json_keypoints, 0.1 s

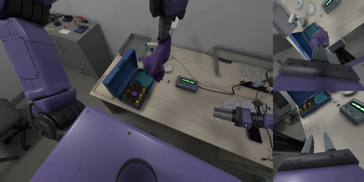R 424 -328 183, 7 81 -58, 94 -24 -23, 34. L 447 80 509, 25 -4 -97, -73 -67 -17, 3. Base. Head 25 62. Camera 108 27 697, 43 20 -88, 42 -91 0
{"right": {"points": [415.4, -425.6, 252.8, 398.1, -321.8, 189.1, 449.0, -335.1, 176.6]}, "left": {"points": [416.8, 84.1, 625.1, 439.1, 72.0, 507.3, 455.6, 87.1, 511.0]}, "base": [0.0, 0.0, 0.000], "head": [0.435, 1.082]}

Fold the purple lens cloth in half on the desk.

{"right": {"points": [412.7, -423.8, 250.6, 395.0, -318.2, 190.0, 447.2, -328.7, 180.5]}, "left": {"points": [419.3, 44.4, 600.3, 436.2, 35.2, 481.4, 453.9, 45.8, 484.9]}}
